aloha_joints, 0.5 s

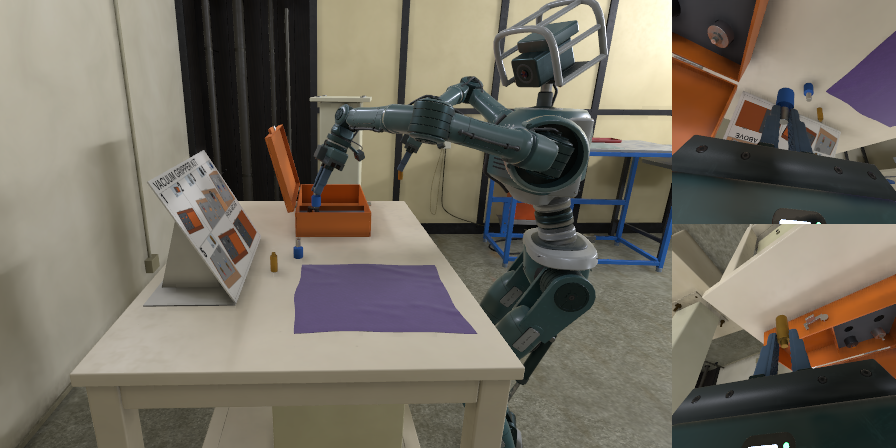R joints 134 49 -124 129 -92 67 -104, 426 -189 169, 41 0 -91, -1 100 0, 16. L joints 108 30 -106 78 -98 82 -99, 614 215 168, 36 23 -91, -54 84 0, 12. Torso joints 399. Base. Camera 279 1324 441, 23 -92 -31, -97 -25 1
[1.886, 0.526, -1.858, 1.368, -1.713, 1.422, -1.729, 0.11, 2.330, 0.859, -2.164, 2.244, -1.609, 1.172, -1.819, 0.15, 0.399, 0.000, 0.000, 0.000]

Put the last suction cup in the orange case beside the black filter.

[1.839, 0.246, -1.819, 1.225, -1.700, 1.452, -1.621, 0.00, 2.332, 0.859, -2.164, 2.244, -1.607, 1.175, -1.822, 0.01, 0.399, 0.000, 0.000, 0.000]
